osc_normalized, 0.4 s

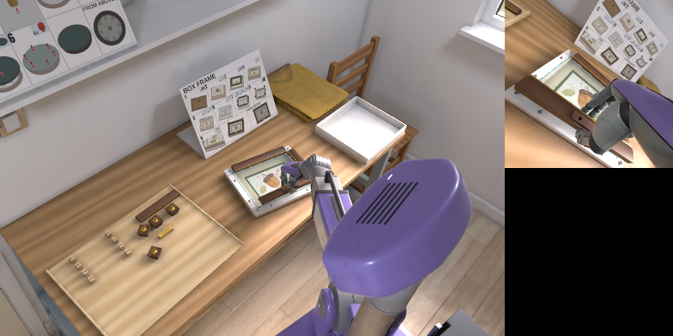R 602 -283 93, -1 1 -100, 99 -10 -1, 25, tips 15 25 122, 24 65 123, 6 65 123, -8 28 64, -17 31 56. Base. Camera -173 553 1390, 52 -44 -73, -60 -80 6

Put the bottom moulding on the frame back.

[-0.016, -0.032, -0.138, 0.008, -0.004, 0.000, 0.77, 0.000, 0.000, 0.000, 0.000, 0.000, 0.000, 0.000, 0.000, 0.000, 0.000, 0.000, 0.000, 0.000, 0.000, 0.000, 0.000, 0.000, 0.000]
